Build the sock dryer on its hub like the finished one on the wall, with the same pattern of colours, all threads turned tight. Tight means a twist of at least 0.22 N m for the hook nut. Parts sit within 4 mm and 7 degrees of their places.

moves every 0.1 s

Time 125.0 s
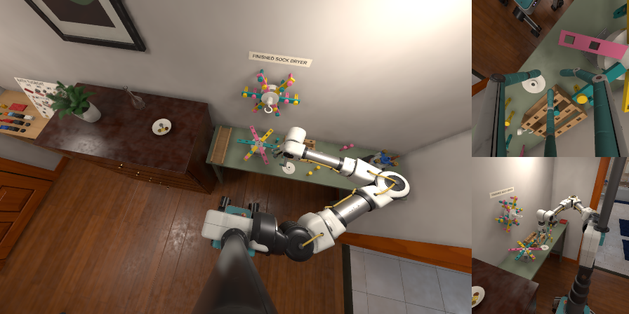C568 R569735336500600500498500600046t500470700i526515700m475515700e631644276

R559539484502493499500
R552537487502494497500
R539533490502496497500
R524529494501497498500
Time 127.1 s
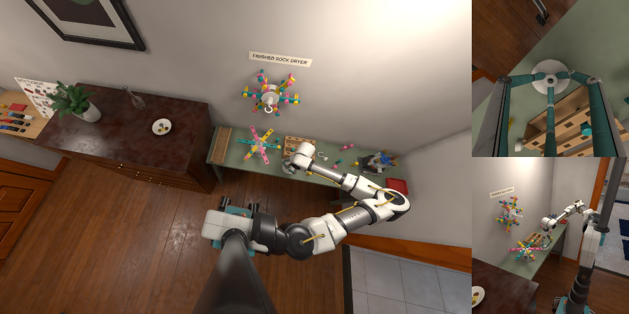C568 R588759332503600502490498600026t500481699i516509699m482511700e637655261

Rt500510497i488492496m515490495
R500501499500500499500t500517495i482489493m522487492
Rt500517494i480488492m523487491
R499501499t500517494m522487491
R497494500500499500500m521487491
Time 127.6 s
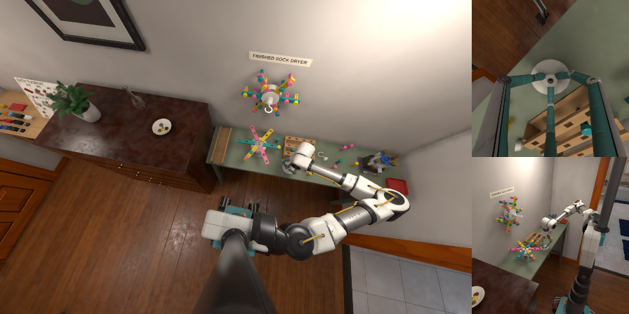C568 R588759332503600502490498600023t500483699i515509699m483511700e637655261

R493480501500497500500
R487463506501495500500
R479447511501492499500
R472438515501490499500e494475516
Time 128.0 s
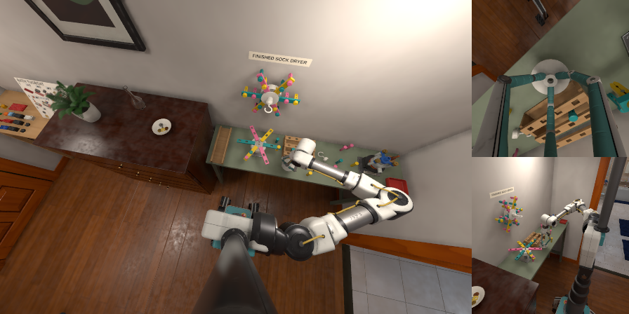C568 R584750334503600503486497599023t500483699i515509699m483511699e636652262

R467432518500488499500e491470522
R463432520501486500500
R458436523501484500500
R452445526501481500500e478472538
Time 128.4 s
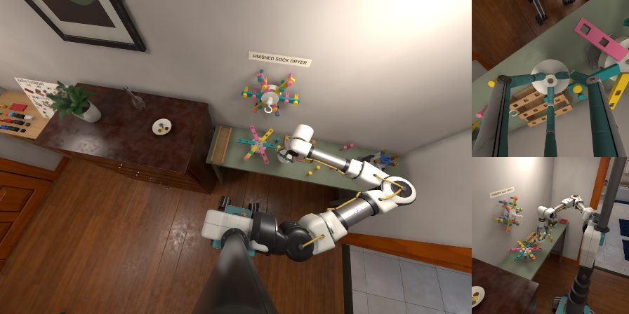C568 R571726342503600505468496595023t500483699i515509699m483511699e633642271

R445453531501479499500e472473545
R440464535502477499500e466476549
R435476536502475499500e461484552
R435489536503475499500e460493550
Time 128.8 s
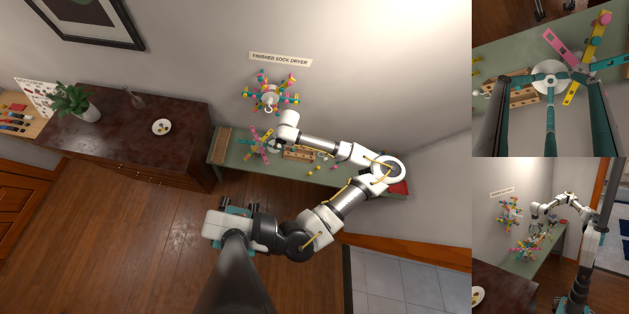C568 R552714354502600507444495582023t500483699i515509699m483511699e622633288

R438501534503476499500e459499547
R449512528502480499500
R465518519502486499500t500516495m521485491
R480518511501492500500
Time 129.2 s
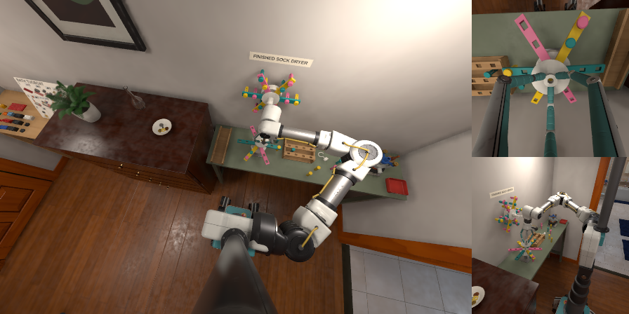C568 R537719363502600510427495568023t500483699i515509699m483510699e610634302

R491511504
hold
hold
R499499499501500500500
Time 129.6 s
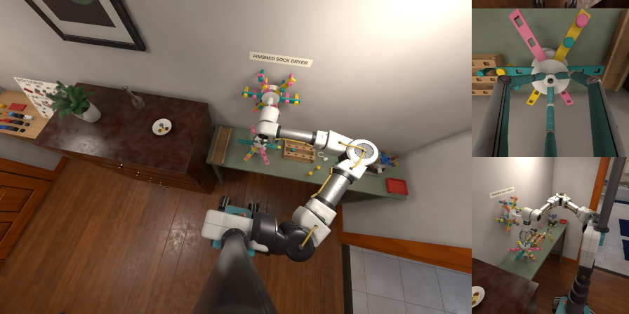C568 R535721364501599510426494567023t500483699i515509699m483510699e608636304

hold
hold
hold
R499501498
R500503498
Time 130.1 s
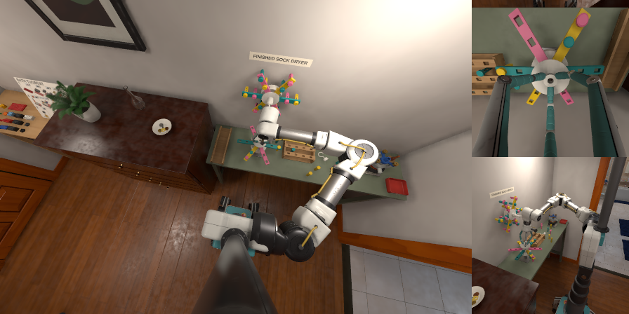C568 R535721364502599511426494567023t500483699i515509699m483510699e608636304

R500505498
R500505499
R499506499
R499506499
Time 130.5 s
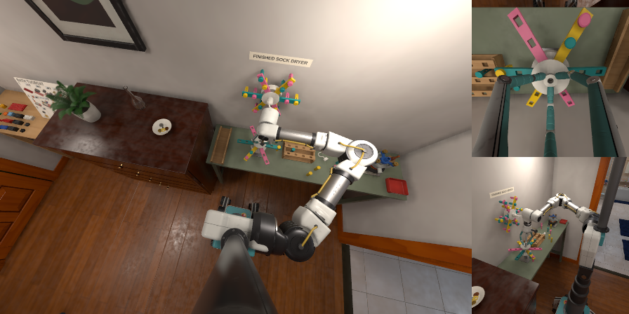C568 R536723364501599511426494567023t500483699i515509699m483510699e609637304

R499506499
R499505499
R499505499
R498505499
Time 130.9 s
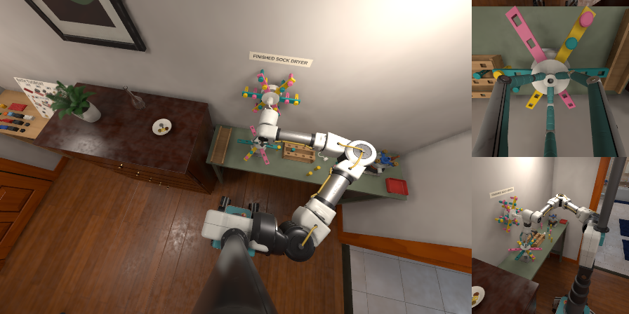C568 R536725364502599511426494567023t500483699i515509699m483510699e609638304

R498506499
R498506499
R499506499
R499505499
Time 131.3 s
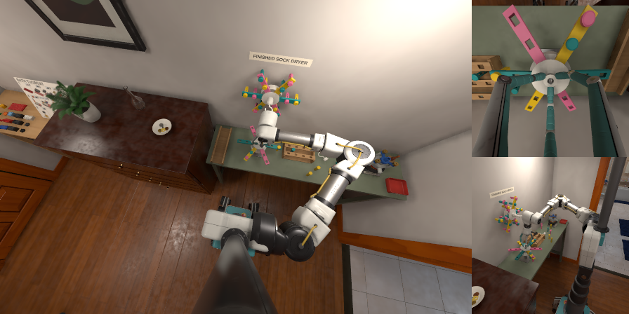C568 R536727364502599511426494567023t500483699i515509699m483510700e608640304

R499503499
hold
hold
hold
Rt500508498i490493497m511493496
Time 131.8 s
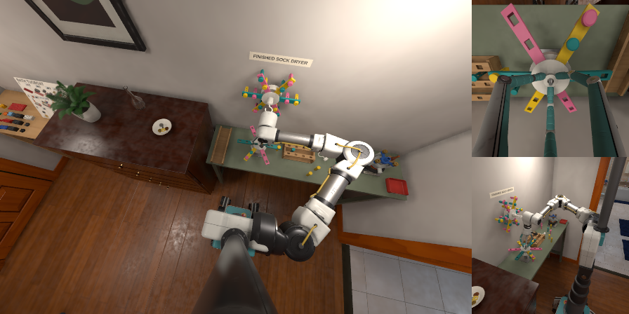C568 R536728364502599511426494567023t500483699i515509699m483510700e609640304

Rt500499500i500500501m500500501
R499498499i501500500m499500500
Rt500498500i501501500m499500500
Rt500498500i502501499m499500499
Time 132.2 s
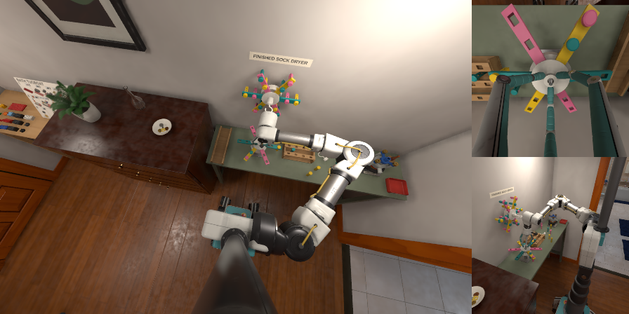C568 R536728364502599511426494567028t500481699i517510700m481512700e609640304

Rt500498499i502501499m498501499
Rt500495500i504502500m496502499
Rm497501500
Rm499500500
Rt500499500i502501500
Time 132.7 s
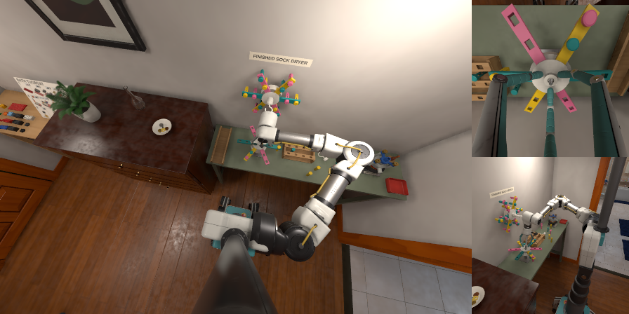C568 R536728364502599511426494567038t500475699i522513699m478513699e609640304

hold
Rt500499500i501500500
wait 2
R504489498500501500500t500494500i505503500m495503500
R513480497500503501500
R532480494499507501500e522490477
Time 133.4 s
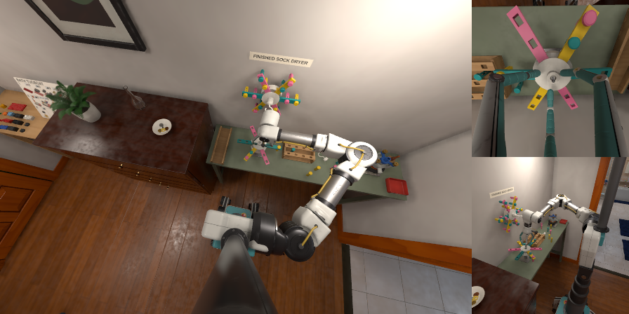C568 R538724363501599511427493568049t500469699i527515699m473515699e610639303

R551489490498512501500e532496467
R567498488497516501500
R574501487496519501500
R576503487496522500500e534506456
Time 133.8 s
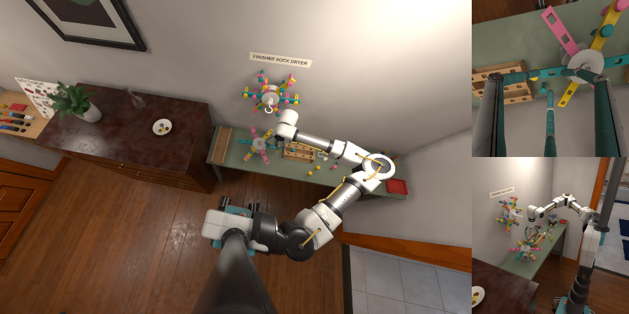C568 R560724360501600507441495580050t500469699i527516699m473516699e621639291

R576505489495525500500e528504460
R576507492495528498500
R576509493494531498500
R575511495494535496500
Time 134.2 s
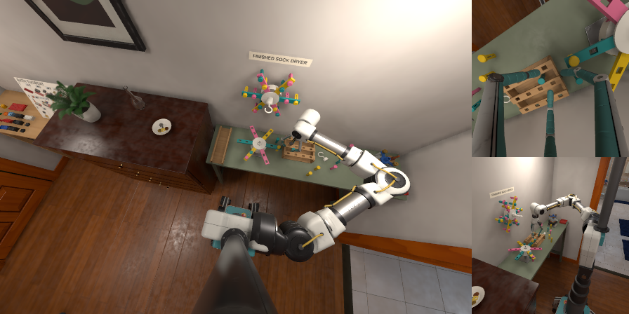C568 R582726356503600501465500594050t500469699i527516699m473516699e629640278

R575514496494537495500e509508483
R575516496494537494500e506507489
R575517495495535494500e505506492
R574519494495532493500
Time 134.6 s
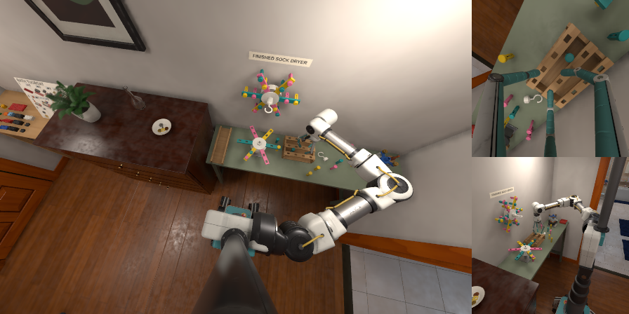C568 R611732354507599491512508599050t500469699i527516699m473516699e631642274

R573522493496528493500
R572525492496524494500
R571527491497520495500
R567526491498517495500e500514502
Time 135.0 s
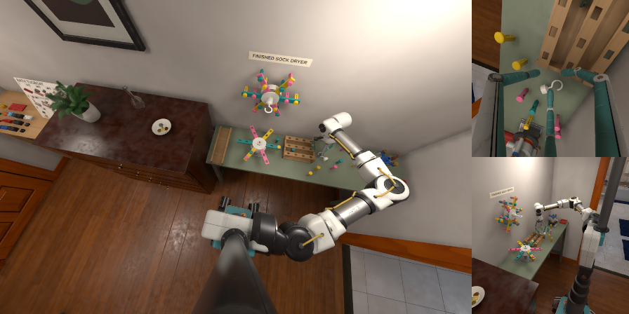C568 R636741351509598484540512591050t500469699i527516699m473516699e632646272

R560525491498514495500e498512504
R544524493499510496500e497511507
R527523495500506497500e497511509
R512516497500503498500
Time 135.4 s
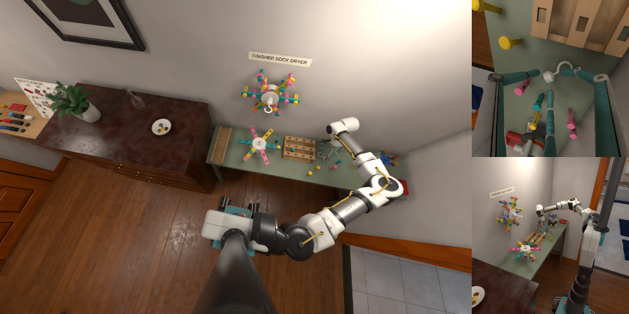C568 R651749348510598481551511585050t500469699i527516699m473516699e631650274

R504508498
R500501499
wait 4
R498498500
hold
hold
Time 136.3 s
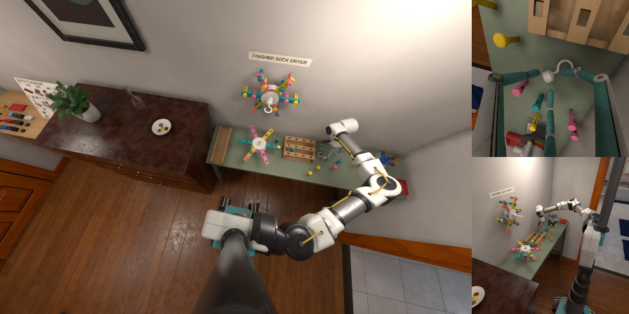C568 R652751348511598481551511585050t500469699i527516699m473516699e631651275

R498505499
R499513498501501500500
R499517498
R499517499t500502500i498499500m502499500
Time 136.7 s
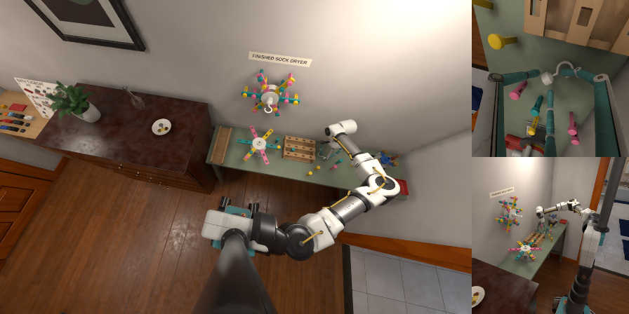C568 R651754348511598481552511585050t500469699i527516699m473516699e631653275

R499513499t500504500i496498500m504498500
R499509499i496498500m504498500
Rt500504500i496498500m504498500
R499501499t500504500i496498500m504498500
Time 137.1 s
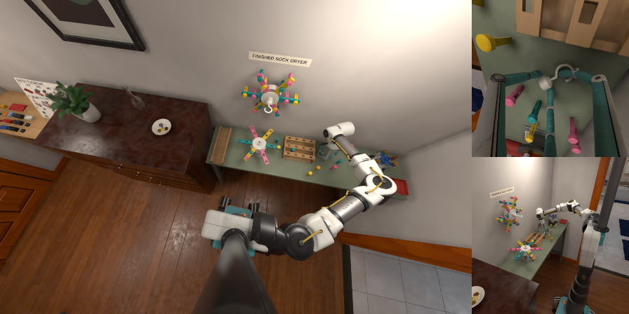C568 R652758348510598482552510585041t500473699i523513699m477513699e631654275

Rt500504500i496498500m504497500
Rt500504500i496497500m504497500
Rt500504500i496497500m504497500
Rt500500501i499499500m501499500
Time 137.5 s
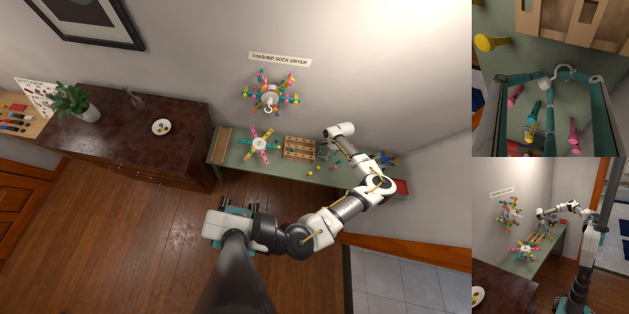C568 R652759348511598482552510585033t500477699i519511700m480511700e631655276

Rt500504499i494497498m506496498
Rt500507498i491495497m509495497
Ri492496497
Rt500508498i492495498m509494497
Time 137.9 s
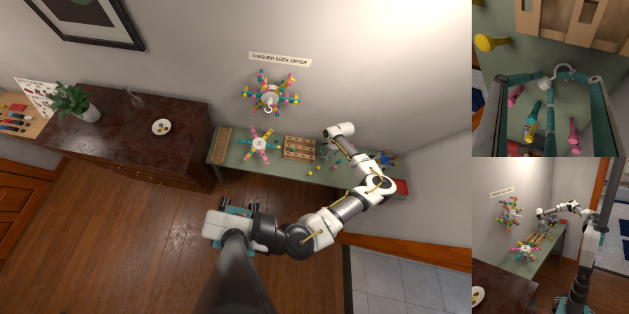C568 R652759348511598482552510585030t500478699i517511699m482511699e631654276

hold
R498496499501500501500i493495498m508493497
R495483499503500504500
R492466498507499507500
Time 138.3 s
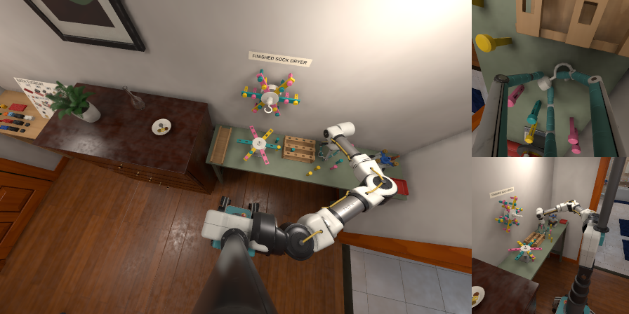C568 R651758348509598483552510585029t500478699i517510699m482511699e631654274

R486446497514498514500
R479434496521497519500e522484441
R469429497526497523500e521485434
R458433499527497525500
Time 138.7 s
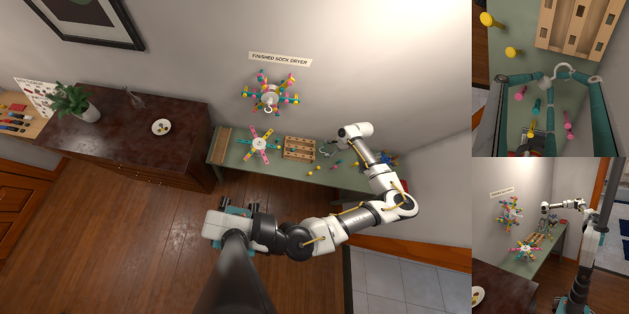C568 R644738349491600503548501588029t500478699i517510699m482511699e637648256

R444446502526497524500
R433460503523497522500t500507498m507492498
R424474504521497519500
R419482506519497517500
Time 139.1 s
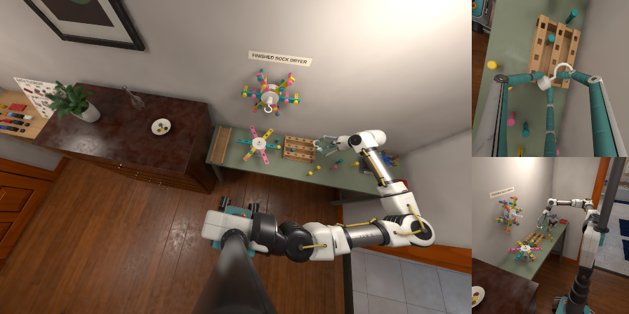C568 R622722353467589530547488588030t500478699i517510699m481510700e640649239

R417488506519498516500e501505476
R417489506519498516500
R417490506519498516500
R417491506519498516500
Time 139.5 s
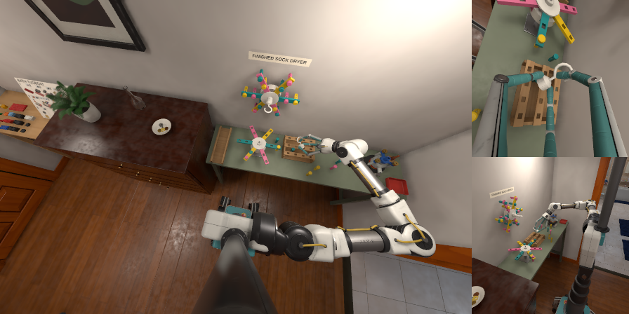C568 R594718357452574547548477585030t500478699i517510699m481510700e641651233

R417494507520498517500
R418496506522499517500
R424498505522499517500
R431500505521499516500e500508517
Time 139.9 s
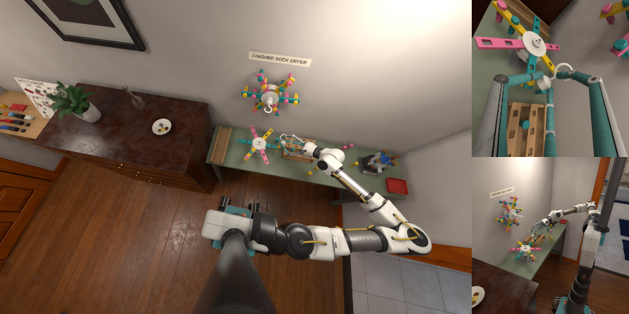C568 R567715361439550561551466579030t500478699i517510699m481510700e641655233

R434502505521499517500i495495498m508493497e498505530
R433503506522500517500e496507543
R432504505522500517500e493515551
R444509503518501513500e491522547
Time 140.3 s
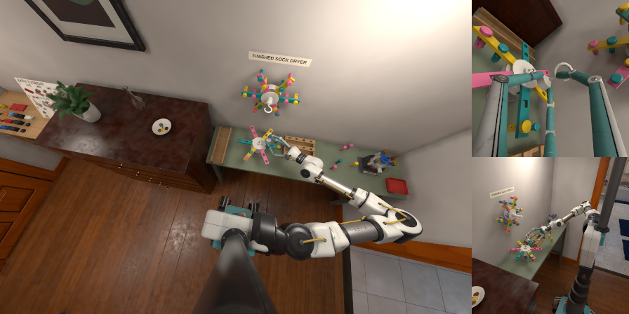C568 R545715364431522569558458570030t500477699i517510699m482510699e640657246

R461514501512501509500e492523534
R480510500e495515518
R491504499503500502500
hold
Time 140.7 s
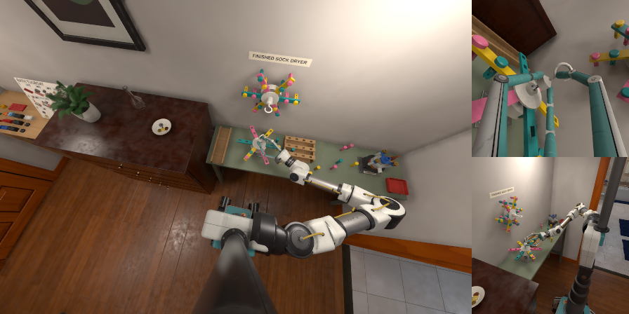C568 R536718364431509572562456565030t500477699i517510699m482510699e638662255

hold
hold
hold
R498500500
R497501501500500499500
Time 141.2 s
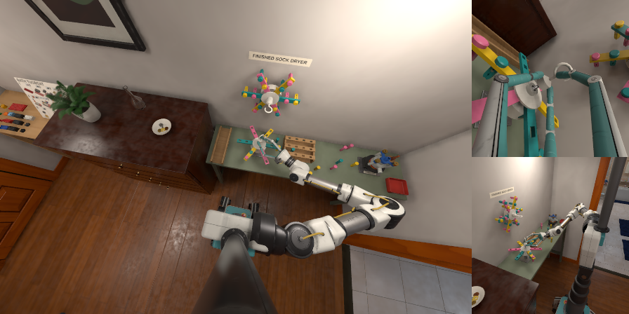C568 R536718365431508571562456565030t500477699i517510699m482510699e638662255

R497503501
R497504500i495496499m508492497
R498505499
R498505499
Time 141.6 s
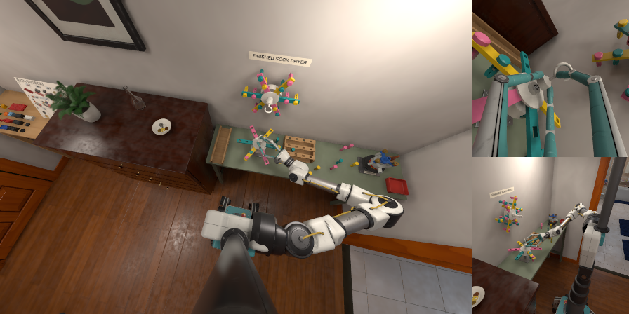C568 R536719365431509571561455565030t500477699i517510699m482510699e638663256

R498505499
R498505499
R498505499
R498505499
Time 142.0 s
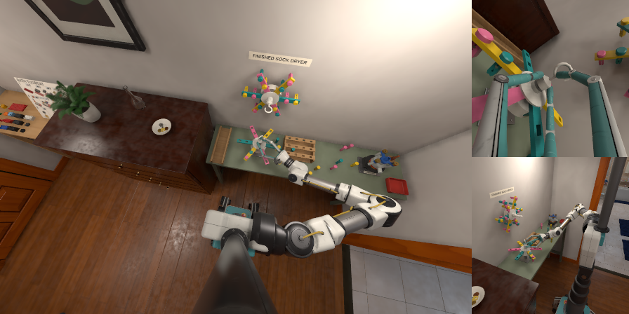C568 R536722365431509571561455565030t500477699i517510700m482510699e637664257

hold
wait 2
R498500500
R498502500
R498503500
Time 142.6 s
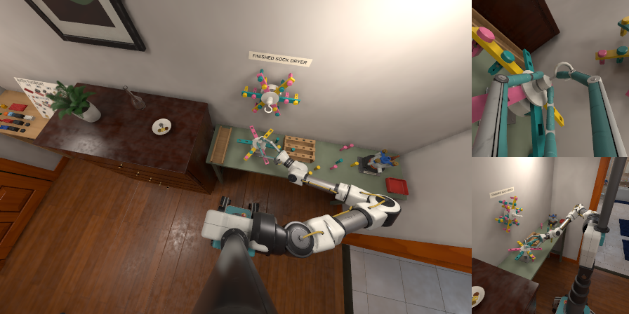C568 R536722365431509571561455565029t500477699i517510700m482510699e637664257

hold
R498499500
hold
Rt500508498i495495498m505491498
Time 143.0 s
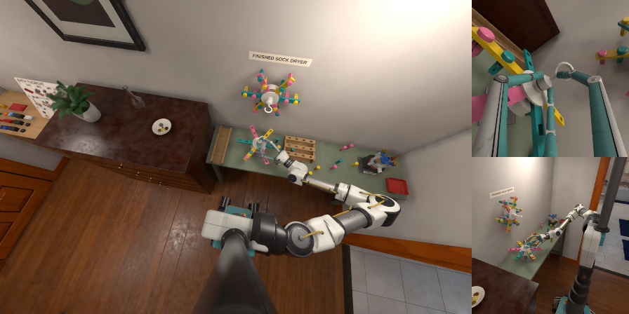C568 R536723365430509571561455565029t500478699i518510700m483511699e637665257

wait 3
R497499500t500506498i496496498m505493498
Rt500502499i499499499m502498499
Rt500499500i501500500m499500500
Ri501501500m499500500
Rt500498500i502501500m498501500
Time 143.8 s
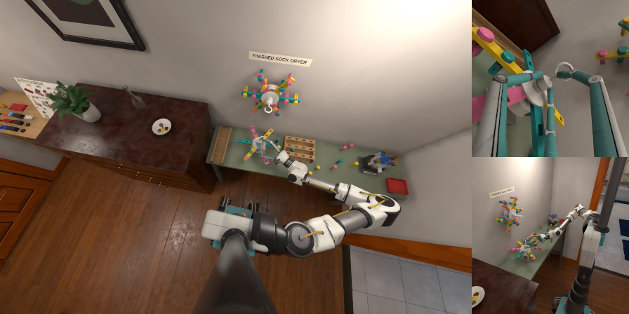C568 R535723365431509571561455565033t500476699i519511699m481512699e637664257

Rt500498500i502501500m498501500
Rt500495500i505503500m494503500
Rt500495500i506503500m494503500
Rt500497500
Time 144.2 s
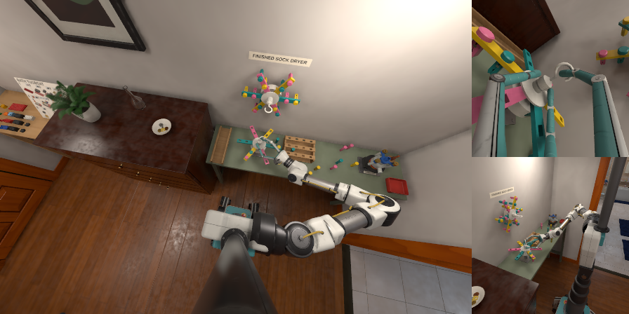C568 R535723365431509571561455565045t500470699i525514699m475515699e637664257

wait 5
R499499499
hold
hold
hold
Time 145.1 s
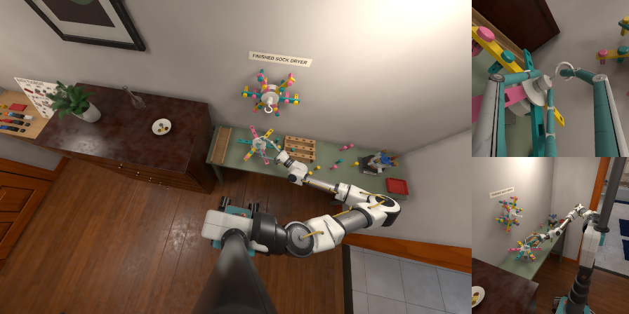C568 R536723365431509571561455565047t500470699i526515699m474515699e637664257

R504498492
R511496486500500499500t500497500i503502500m497501500
R515492484501499494500t500493500i506504500m494503500
R515486487502497489500
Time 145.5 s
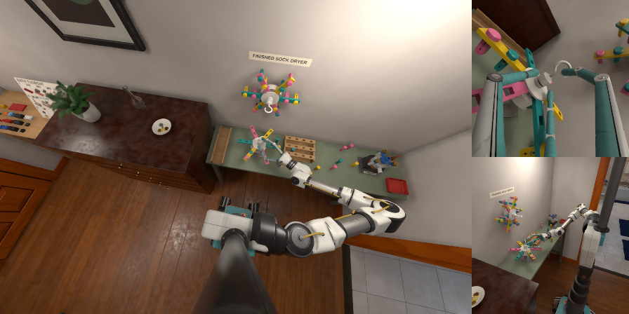C568 R540722361431511571559453565056t500465699i530517699m470517699e638664252

R509481496504495483500
R503478504505494480500
R498477509506493478500
R495476511506492478500
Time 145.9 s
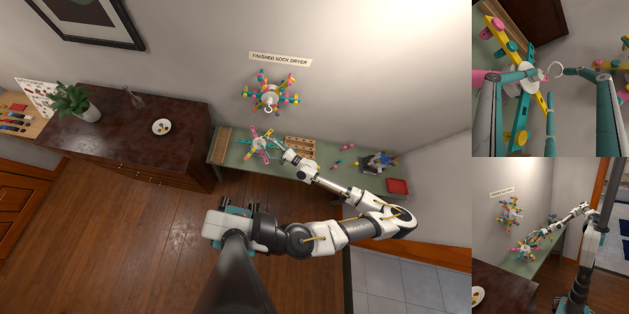C568 R542716362430523567543438566060t500464699i532518699m469518699e640658247

R493475510505490478500
R493474510505490478500
R494473510505489478500
R495470512507486475500
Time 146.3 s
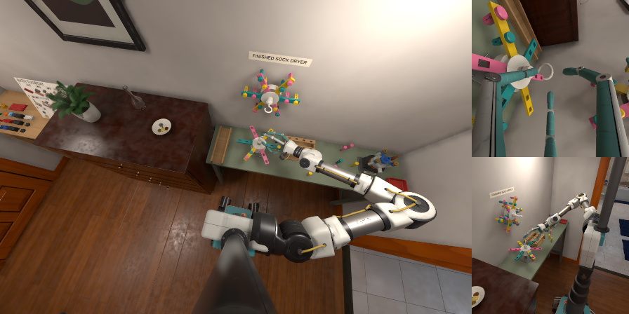C568 R540709365429537561517426565060t500464699i532518699m469518699e637638256

R496465515508481470500
R494462515510477466500
R492462512511475464500e490480513
R491466506512475464500e493491512
